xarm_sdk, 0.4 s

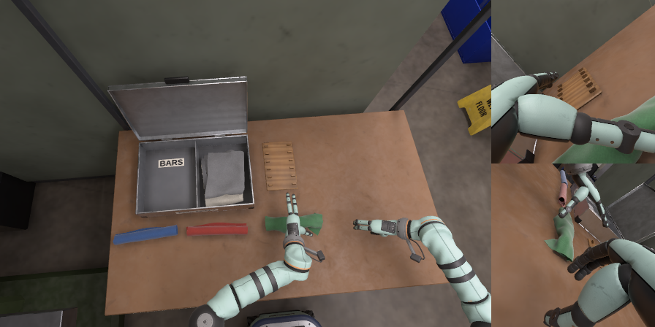R 571 -238 917, 8 20 -98, 37 90 21, 51, tips 13 7 105, 18 71 105, 4 71 105. L 632 -6 905, 34 -17 -93, -94 -6 -33, 81, tips 62 19 87, 23 -120 82, 3 -126 88. Base. Camera 489 180 1891, 34 -4 -94, -9 -100 0
right.set_servo_cartesian([570.5, -238.0, 917.4, 167.9, -0.2, 157.8])
right.set_gripper_position(535)
right.move_thumb(12.6, 7.5, 104.8)
right.move_index(17.6, 71.0, 105.5)
right.move_middle(3.6, 70.6, 105.3)
left.set_servo_cartesian([632.1, -5.7, 905.4, -160.1, -10.2, -90.3])
left.set_gripper_position(850)
left.move_thumb(62.3, 19.0, 86.6)
left.move_index(22.6, -120.0, 82.3)
left.move_middle(3.3, -125.9, 88.2)
base.move(0.0, 0.0, 0.0)

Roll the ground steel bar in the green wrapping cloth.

right.move_thumb(12.7, 7.6, 104.8)
right.move_index(17.6, 70.9, 105.4)
right.move_middle(3.7, 70.4, 105.6)
left.set_servo_cartesian([632.7, -7.7, 894.2, -158.5, -11.0, -90.1])
left.move_thumb(81.5, 16.4, 69.2)
left.move_index(23.0, -122.3, 79.3)
left.move_middle(3.3, -128.4, 85.6)
base.move(-0.2, -0.1, 0.0)
